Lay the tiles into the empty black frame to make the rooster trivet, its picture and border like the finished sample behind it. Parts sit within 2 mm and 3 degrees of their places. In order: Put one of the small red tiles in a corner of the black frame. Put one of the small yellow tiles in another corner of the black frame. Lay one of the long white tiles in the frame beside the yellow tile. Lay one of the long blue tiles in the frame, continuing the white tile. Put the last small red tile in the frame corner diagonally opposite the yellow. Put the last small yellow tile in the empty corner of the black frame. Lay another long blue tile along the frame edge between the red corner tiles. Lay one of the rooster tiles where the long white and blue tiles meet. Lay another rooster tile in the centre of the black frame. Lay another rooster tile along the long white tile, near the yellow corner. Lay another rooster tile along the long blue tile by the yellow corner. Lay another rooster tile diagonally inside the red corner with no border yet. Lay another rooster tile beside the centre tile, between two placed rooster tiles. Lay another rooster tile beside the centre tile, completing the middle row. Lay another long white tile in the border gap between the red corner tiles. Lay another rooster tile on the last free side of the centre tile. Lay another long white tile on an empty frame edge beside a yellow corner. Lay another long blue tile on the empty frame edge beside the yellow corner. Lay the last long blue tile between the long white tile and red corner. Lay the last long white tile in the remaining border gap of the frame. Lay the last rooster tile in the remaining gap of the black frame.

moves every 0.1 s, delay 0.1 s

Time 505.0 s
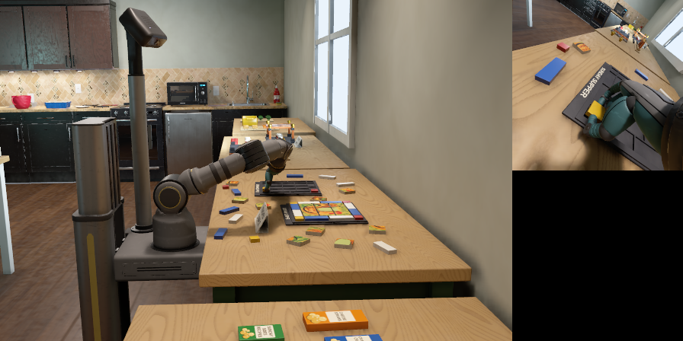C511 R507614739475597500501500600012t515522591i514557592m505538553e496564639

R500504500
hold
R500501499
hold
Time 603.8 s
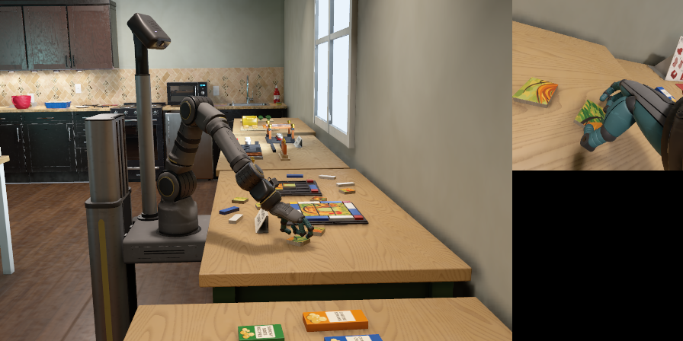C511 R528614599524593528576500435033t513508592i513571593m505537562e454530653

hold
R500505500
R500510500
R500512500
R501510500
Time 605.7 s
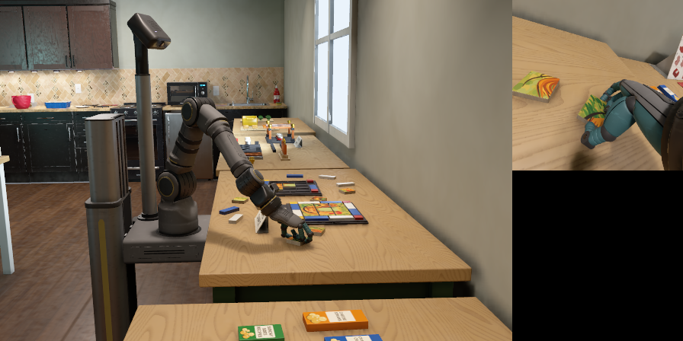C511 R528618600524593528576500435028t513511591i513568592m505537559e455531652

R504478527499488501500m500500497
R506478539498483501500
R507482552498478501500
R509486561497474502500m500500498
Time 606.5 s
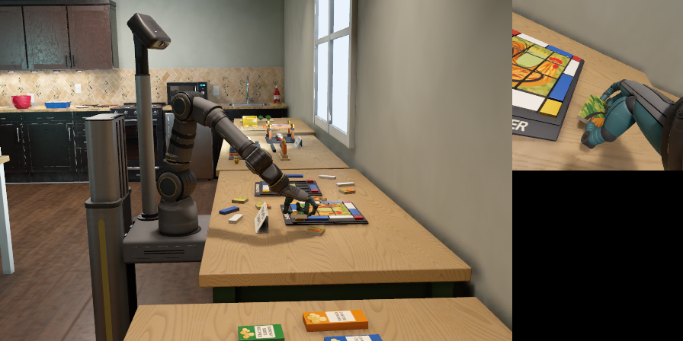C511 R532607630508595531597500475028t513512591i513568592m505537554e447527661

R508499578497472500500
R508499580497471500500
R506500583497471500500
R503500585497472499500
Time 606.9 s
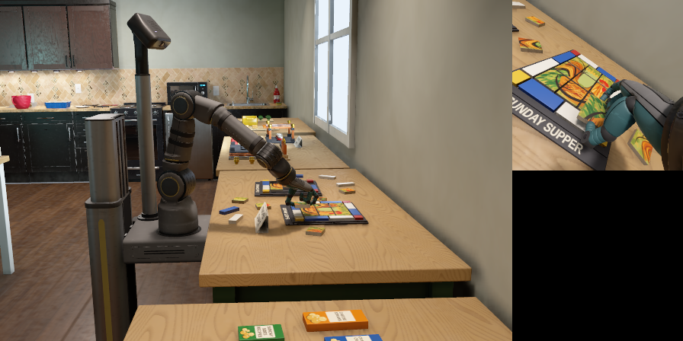C511 R535607658498596528600500509028t513512591i513568592m505538552e446526664

R500499586498472499500
R498499586498472499500
R495499587498472499500
R493499587498472498500
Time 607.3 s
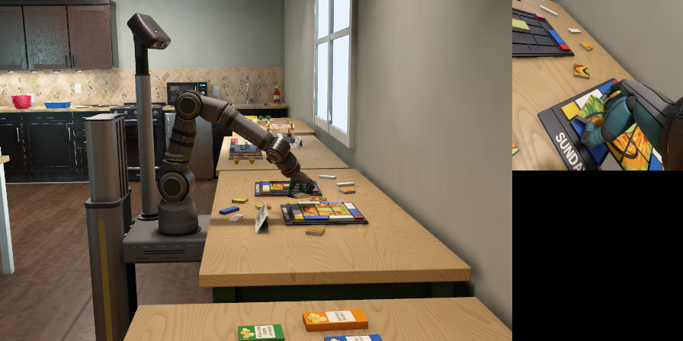C511 R535607688490597521590500543028t513512591i513568592m505538552e448526667

R489499586498472498500
R487500583498472497500
R485500581498472497500
R484499579498472497500
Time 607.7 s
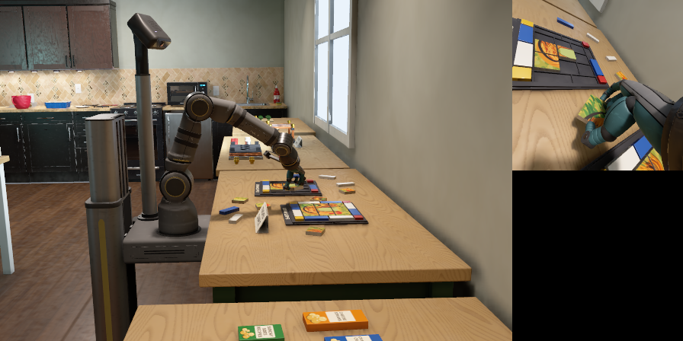C511 R532607718486598514571500571028t513512591i513568592m505538552e454528671

R483499577499472497500e523512524
R482499575499472497500
R481500573499472497500
R481499570500472497500
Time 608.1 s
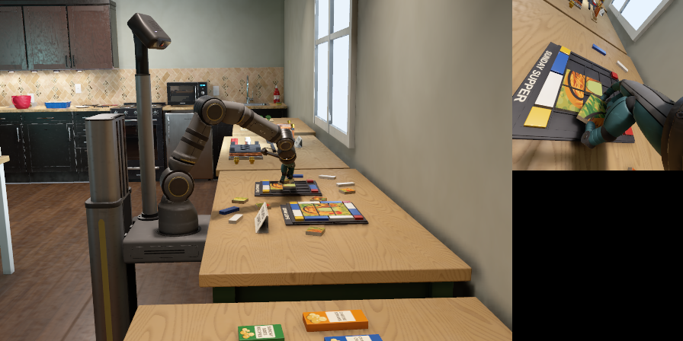C511 R526607745486599506542501591028t513512591i513568592m505538552e462532679

R482499562500475497500
R484500554501478497500
R488504540501483498500
R492507528501488498500
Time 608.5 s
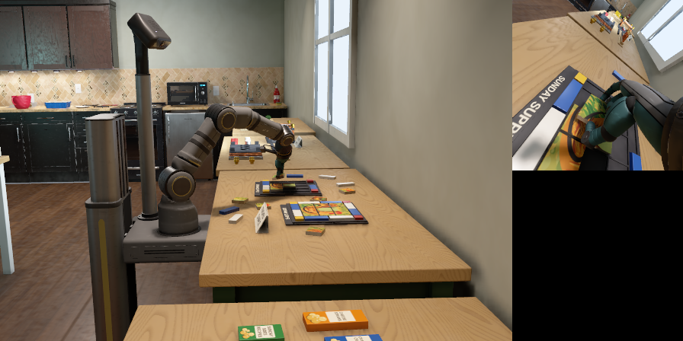C511 R519607768488599501512501599028t513512591i513568592m505538552e470540690

R496508514500493499500
R499507505
R500504500
R501502499501500500500
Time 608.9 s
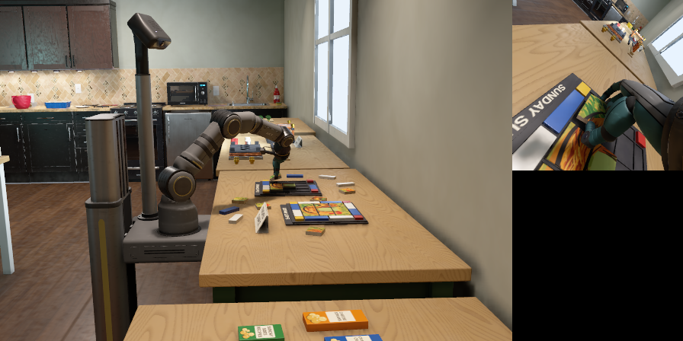C511 R517610776489599499500501600028t513512591i513568592m505538552e473545694

hold
hold
hold
hold
R500499499
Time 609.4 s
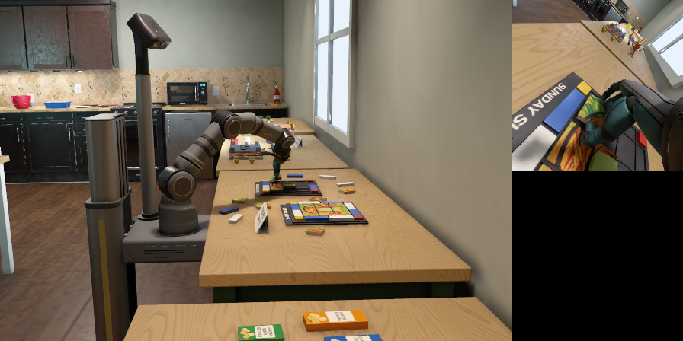C511 R518611776489599500500500600028t513512591i513568592m505538552e474545694

hold
R500499498
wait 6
R499501499500501500500
R498504499
R498506499
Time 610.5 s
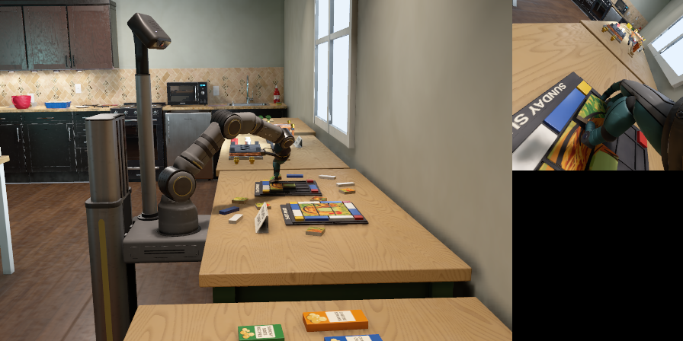C511 R517611776489599500501500600028t513512591i513568592m505538552e473545694

R499506499
R500505499
R501504499
hold
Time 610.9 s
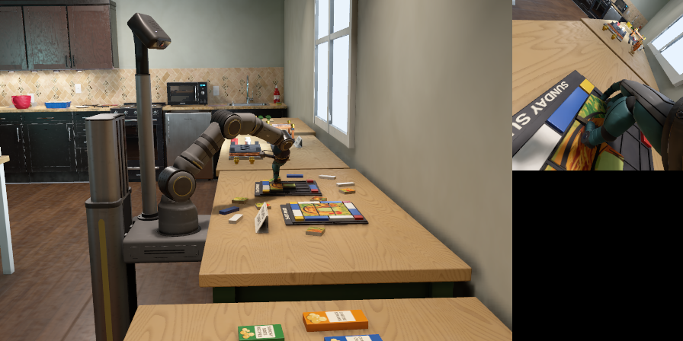C511 R517613776489599500501500600028t513512591i513568592m505538552e474545694

hold
hold
R500500499t501504499i500496499
Rt500501500i500499500
R500499499t500499500i500501500
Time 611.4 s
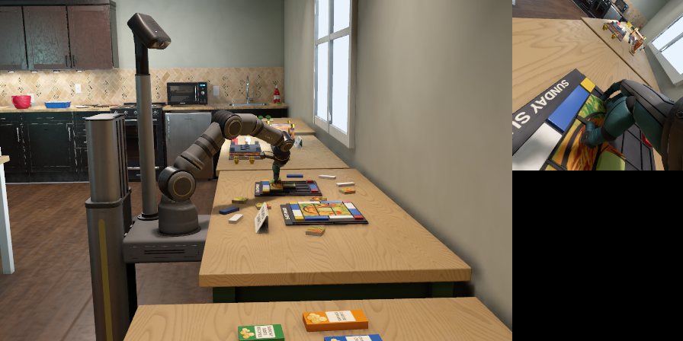C511 R517614776489599500501500600028t513512591i513568592m505538552e474545694

R500496499t499498500i500501500
R500490499t499498500i500501500
R500485498t499497501i500502502
R501482492500501500500i500502501m500499502
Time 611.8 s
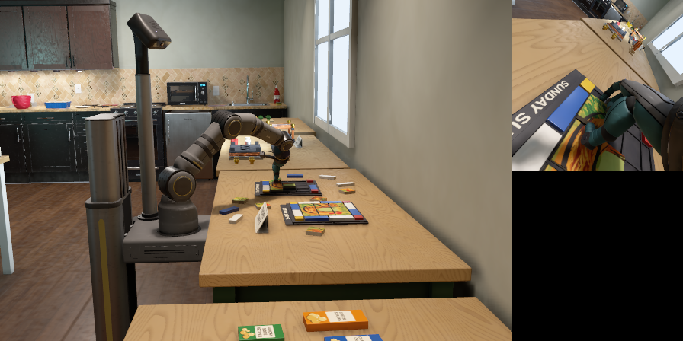C511 R517613776489599500501500600031t513510591i513570592m505538552e474545694

R503483482t500498501i500501501m500499505
R506488468500502500500m500498506
R508493454500503500500t501500500m500499506
R509497441500504500500m500500505
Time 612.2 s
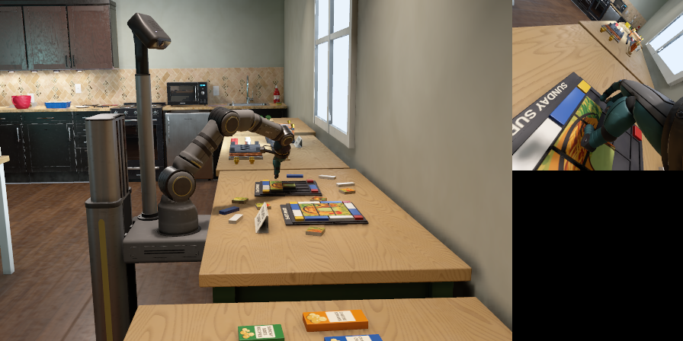C511 R518608771490599500503500600034t512508592i513571593m505536557e472542690

R511499432500505500500
R512500428500505500500m500501502
R512500427500505500500
R512500427499504500500m500500501
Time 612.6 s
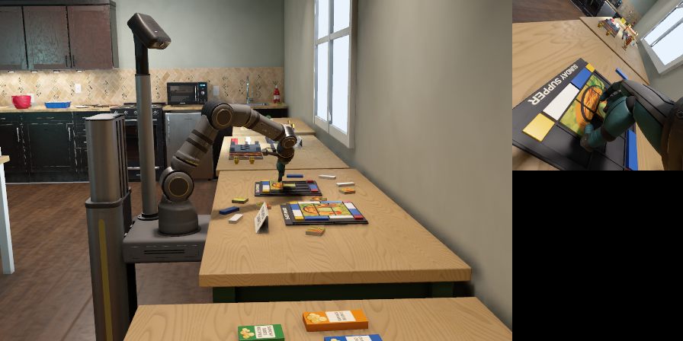C511 R522607749490600501508499600033t513508592i513571593m505536561e467535679

R512499427499504500500
R512499427499505500500
R512500427500505500500
R512500426500505500500
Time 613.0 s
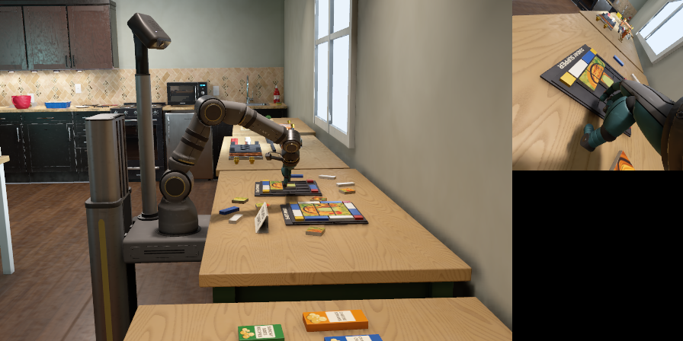C511 R526607723491600502514500599033t513508592i513571593m505536562e461531671

R512500427500504500500
R512500427499505500500
R512500427499505500500
R512500427499505501500
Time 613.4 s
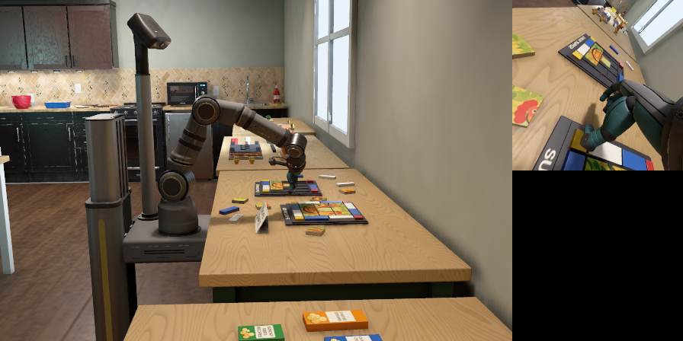C511 R530607697491600503520499598033t513508592i513571593m505536562e460530665

R512500427500505501500
R512500427500505500500
R512500427500505500500
R512500427499505500500e517514480
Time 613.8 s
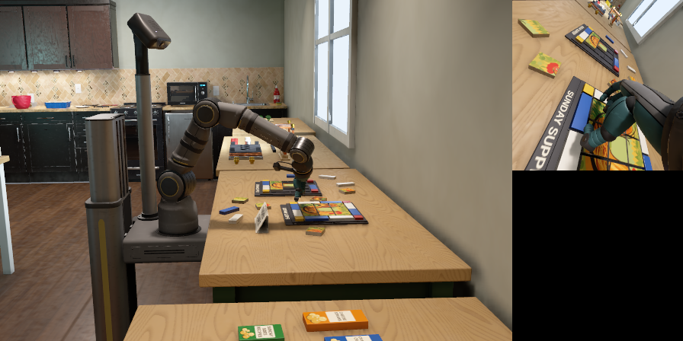C511 R534607672491600503526499597033t513508592i513571593m505536562e463532659

R512500427499505500500e519517479
R512500427499504500500
R512501428499504500500
R511506433499504500500
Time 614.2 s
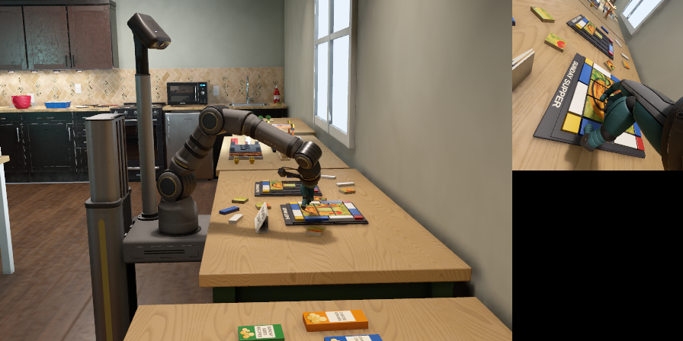C511 R538607646491600503531500595033t513508592i513571593m505536562e469538651

R509511442500504499500
R507514455500503499500
R505515469500503499500
R503513483
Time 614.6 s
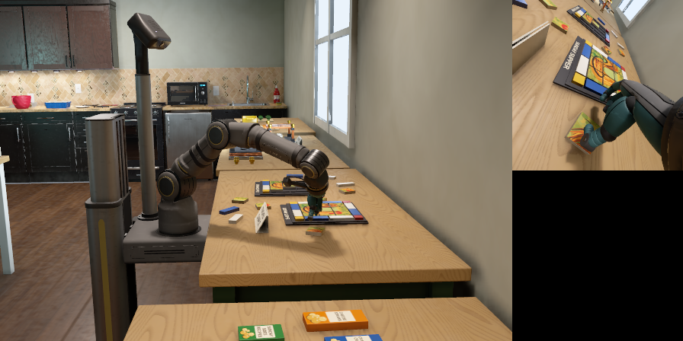C511 R541610625492600504535500593033t513508592i513571593m505536562e476548641

R502510493
R501506499
R500504500
hold
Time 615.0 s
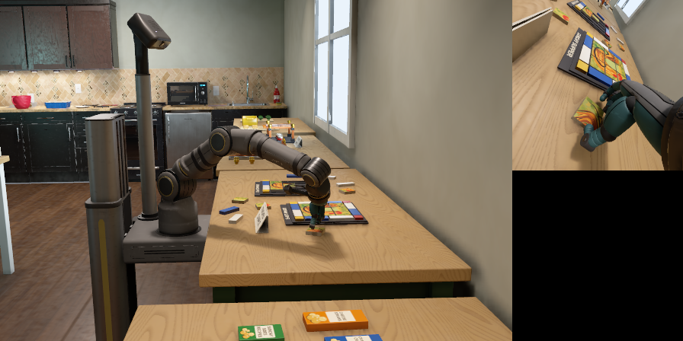C511 R542614620492600504537500593033t513508592i513571593m505536562e477552638

R500500500
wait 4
R500500501
hold
hold
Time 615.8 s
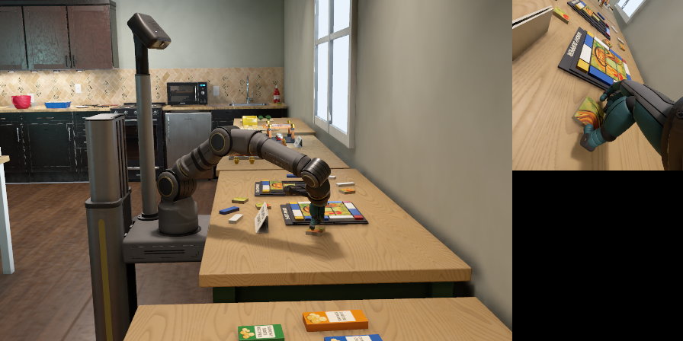C511 R542614620492600503537500593033t513508592i513571593m505536562e477552638

R500500501
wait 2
R501505500500498500500
R500509500500497500500
R500512500
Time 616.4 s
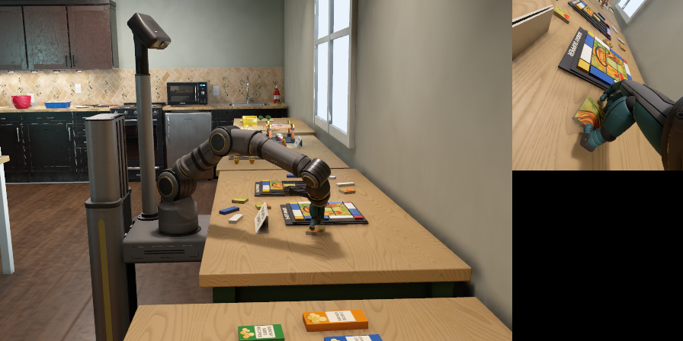C511 R542615621492600503537500593033t513508592i513571593m505536562e477552638

R500510500
hold
R500503500
hold
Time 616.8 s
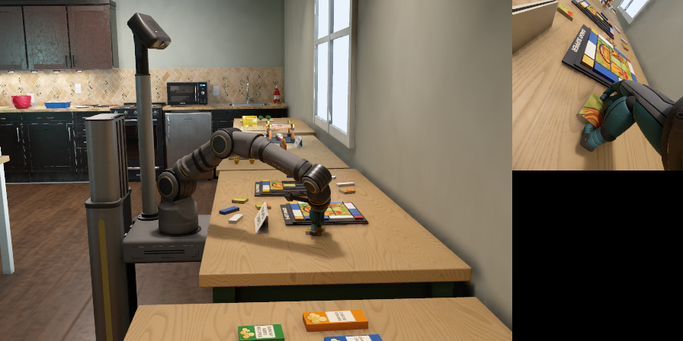C511 R542619621492600503534500594033t513508592i513571593m505536562e478553638

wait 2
Rt500506498i500494498
Rt501511498i501489498
Rt500502500i500498500
Rt500502500i501498500m500500498
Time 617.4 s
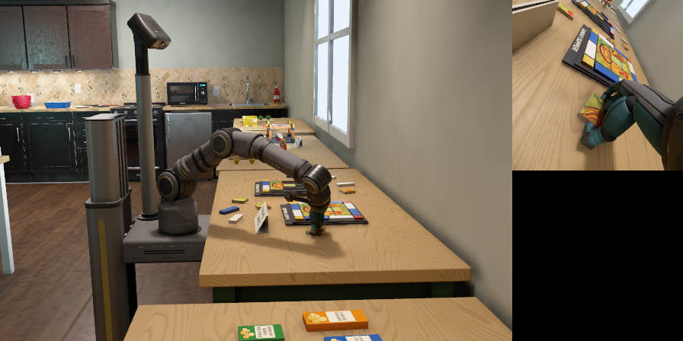C511 R542619621492600503535500594028t513511591i513568592m505536562e478553638

R501498500i501497500m500500497
R501495500t500505499i500495498
R500490504500501501500m500500497
R500483512500503500500m500500497
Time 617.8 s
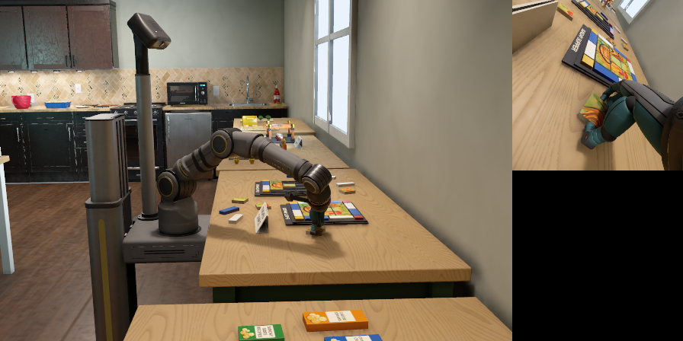C511 R542618621492600503535500594028t513511591i513568592m505536560e478553638

R500479526500506500500t501506499i501494499
R500477541500509500500m500500497
R500479556500512500500t500506499
R501482568500515500500
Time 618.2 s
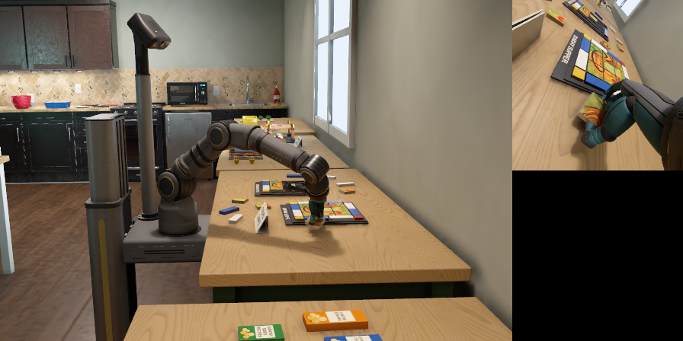C511 R542612628492600504540500592028t513512591i513568592m505537557e475546643

R501488576500517500500m500500498
R500493579500518500500
R500497579500518500500
R500499579501518500500m500501499
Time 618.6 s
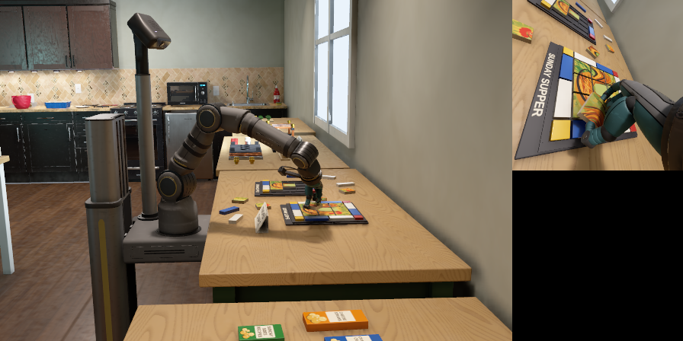C511 R543607653493600505557500582028t513512591i513568592m505537554e465534655

R500500578501518500500
R500500578500518500500
R500499578500518500500
R501499579500518500500
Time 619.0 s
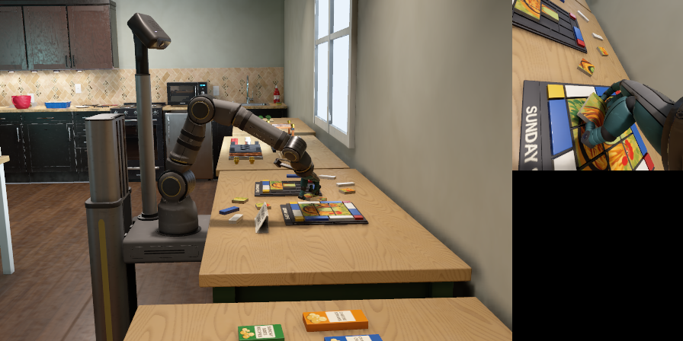C511 R543607681494600506574500567028t513512591i513568592m505537553e457529665

R501499579501518500500
R501499579501518500500
R501499579501518499500
R500499579501518499500
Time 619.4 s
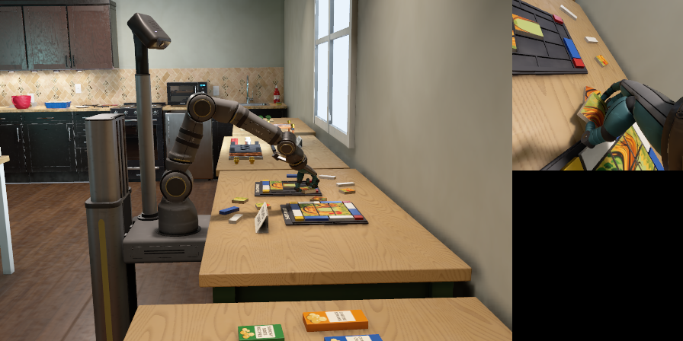C511 R543607709495600507587501550028t513512591i513568592m505537553e455529672

R501498580501518499500
R501498580501518500500
R500499580500518500500e503522557
R500499579500519499500
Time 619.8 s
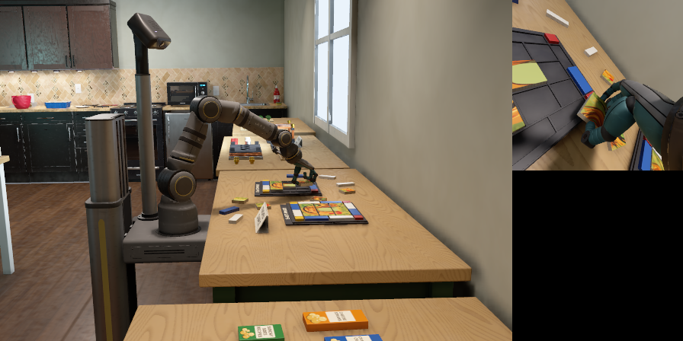C511 R544607737497600508595501530028t513512591i513568592m505537553e458532686

R499500576500518499500
R500503569501516499500
R500507556501513499500
R500511541501510499500
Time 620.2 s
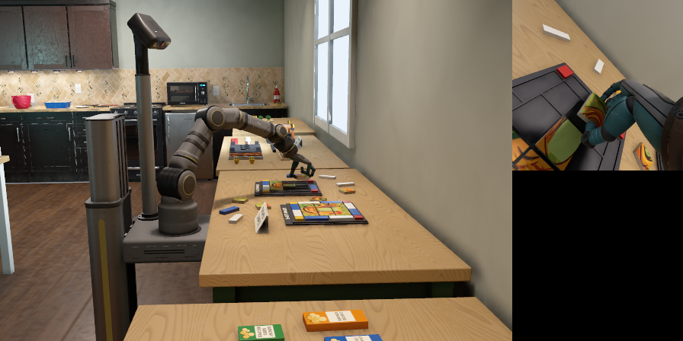C511 R544608764499600508600501509028t513512591i513568592m505537553e460543706

R499511526
R500510512501503500500
R500506504
R501503500
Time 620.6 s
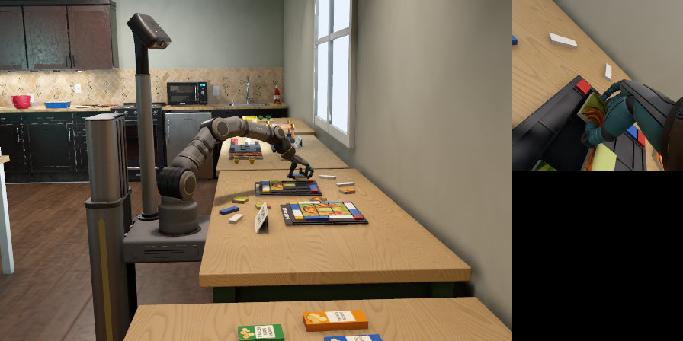C511 R544612776500600508600500500028t513512591i513568592m505537553e462553715

R500501499
hold
R500500499
hold
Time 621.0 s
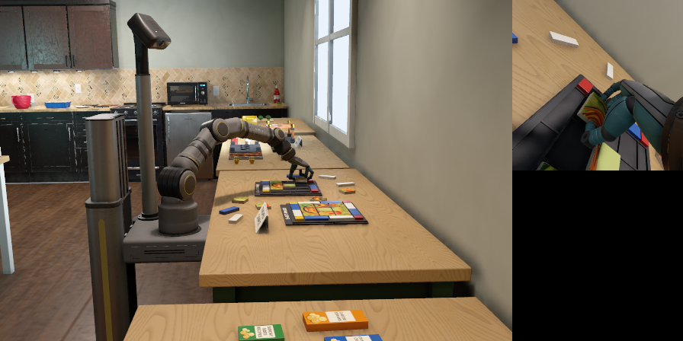C511 R544613776500600509600500499028t513512591i513568592m505537553e462554715

hold
hold
hold
R500499498
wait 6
R501502499499500500500
R501504499
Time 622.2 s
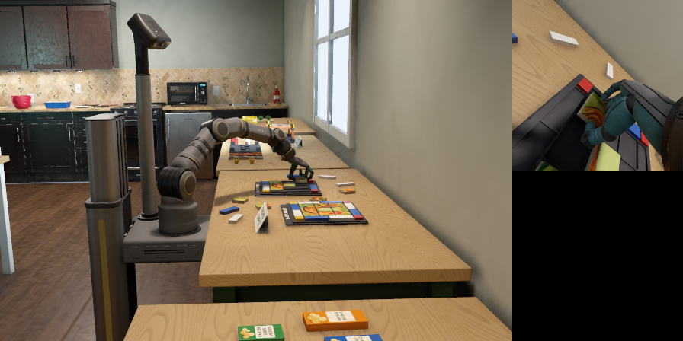C511 R544613776500600509600500499028t513512591i513568592m505537553e462553715

R501506499
R500506499
R500506499
R500505499
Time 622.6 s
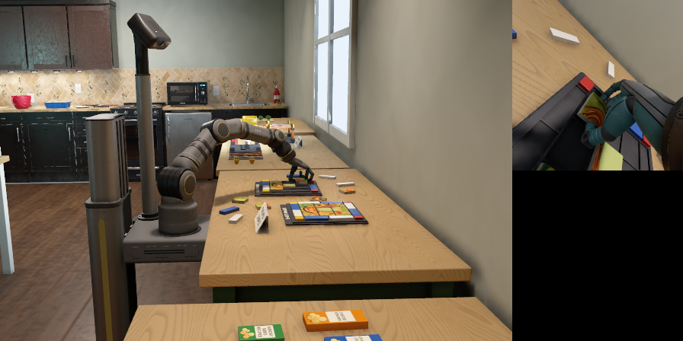C511 R544615776500600508600500499028t513512591i513568592m505537553e462554715

hold
hold
hold
hold
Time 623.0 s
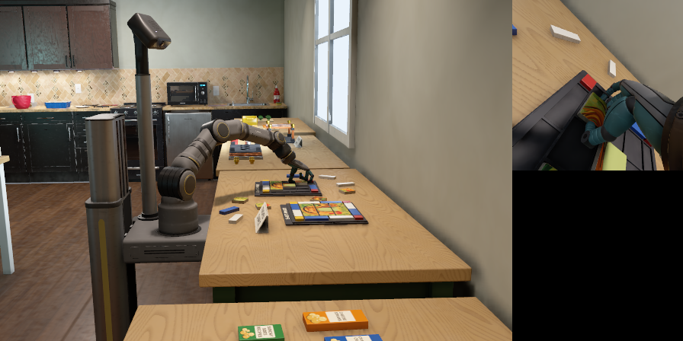C511 R544616776500600508600500500028t513512591i513568592m505537553e462555715

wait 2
R500498499501500500500
R500496499502500500500
R500497499
hold
R501501500
